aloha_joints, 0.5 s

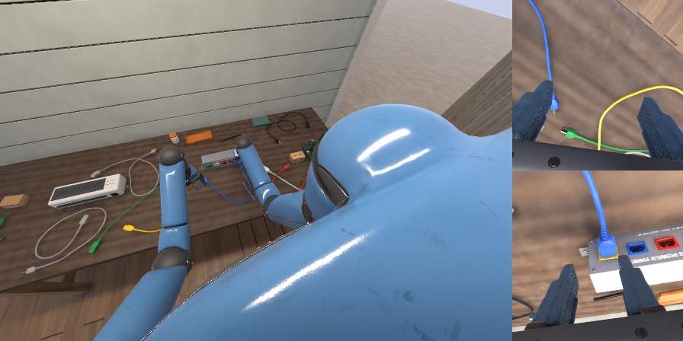R joints 16 16 85 -4 -77 8, 602 -384 120, 37 -17 -91, 42 91 0, 46. L joints -32 32 83 0 -115 32, 529 -64 227, 0 0 -100, 0 100 0, 94. Torso joints 792. Camera 85 -46 887, 43 -37 -83, -65 -76 0
[-0.558, 0.564, 1.445, 0.000, -2.009, 0.558, 1.00, 0.287, 0.284, 1.482, -0.063, -1.344, 0.142, 0.48, 0.792]

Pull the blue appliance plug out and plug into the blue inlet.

[-0.558, 0.564, 1.444, 0.000, -2.009, 0.558, 1.00, 0.282, 0.294, 1.447, -0.065, -1.311, 0.149, 0.48, 0.792]
